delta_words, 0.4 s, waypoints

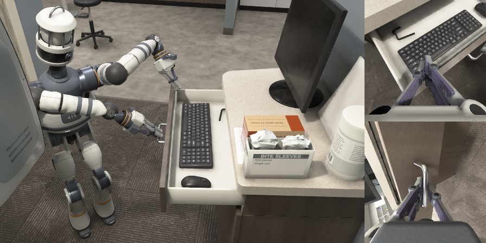R -104 897 1095, 77 62 14, -63 78 1, 9. L -20 809 1338, 50 78 -38, -61 0 -79, 0. Camera 949, 0 60 80, 100 0 0

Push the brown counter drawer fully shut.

R right 68 near 2 tipaway 1 tipright 1 close 9 L right 1 tipaway 0
